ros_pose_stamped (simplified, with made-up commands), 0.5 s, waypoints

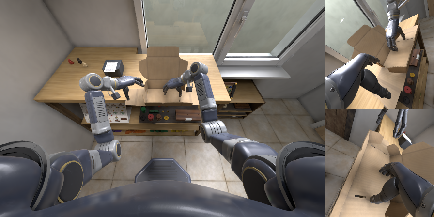R 560 -65 817, 2 -1 -100, 24 97 0, 83, tips 15 -2 124, 21 96 126, 4 96 125, -12 97 121, -28 96 107. L 522 161 890, 17 -18 -97, -70 67 -25, 96, tips 16 12 123, 21 -105 124, 4 -107 125, -13 -107 121, -28 -104 102. Base. Head 0 58. Camera 100 0 1377, 53 0 -85, 0 -100 0
right_pose: {position: {x: 0.5604, y: -0.0647, z: 0.8175}, orientation: {x: 0.121, y: 0.993, z: -0.002, w: 0.010}}
right_gripper: {position: 0.0834}
right_thumb: {thumb_x: 0.0151, thumb_y: -0.0025, thumb_z: 0.1244}
right_index: {index_x: 0.0211, index_y: 0.0957, index_z: 0.1257}
right_middle: {middle_x: 0.0042, middle_y: 0.0960, middle_z: 0.1254}
right_ring: {ring_x: -0.0123, ring_y: 0.0968, ring_z: 0.1214}
right_little: {little_x: -0.0278, little_y: 0.0960, little_z: 0.1066}
left_pose: {position: {x: 0.5218, y: 0.1614, z: 0.8905}, orientation: {x: -0.390, y: 0.912, z: -0.119, w: 0.043}}
left_gripper: {position: 0.0960}
left_thumb: {thumb_x: 0.0155, thumb_y: 0.0124, thumb_z: 0.1228}
left_index: {index_x: 0.0213, index_y: -0.1050, index_z: 0.1245}
left_middle: {middle_x: 0.0042, middle_y: -0.1069, middle_z: 0.1252}
left_ring: {ring_x: -0.0126, ring_y: -0.1067, ring_z: 0.1213}
left_little: {little_x: -0.0283, little_y: -0.1043, little_z: 0.1023}
base: {forward: 0.0000, left: 0.0000, turn_left: 0.000}
head: {pan: 0.001, tilt: 1.012}

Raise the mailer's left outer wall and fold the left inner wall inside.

right_pose: {position: {x: 0.5562, y: -0.0648, z: 0.8055}, orientation: {x: 0.115, y: 0.993, z: -0.021, w: -0.002}}
right_gripper: {position: 0.0853}
right_thumb: {thumb_x: 0.0150, thumb_y: -0.0020, thumb_z: 0.1243}
right_middle: {middle_x: 0.0058, middle_y: 0.1002, middle_z: 0.1265}
right_little: {little_x: -0.0281, little_y: 0.0973, little_z: 0.1060}
left_pose: {position: {x: 0.5143, y: 0.2054, z: 0.8934}, orientation: {x: -0.265, y: 0.926, z: -0.264, w: 0.055}}
left_gripper: {position: 0.0957}
left_thumb: {thumb_x: 0.0154, thumb_y: 0.0126, thumb_z: 0.1234}
left_index: {index_x: 0.0213, index_y: -0.1063, index_z: 0.1243}
left_middle: {middle_x: 0.0039, middle_y: -0.1073, middle_z: 0.1247}
left_ring: {ring_x: -0.0126, ring_y: -0.1077, ring_z: 0.1210}
left_little: {little_x: -0.0284, little_y: -0.1047, little_z: 0.1022}
head: {pan: -0.002, tilt: 1.010}
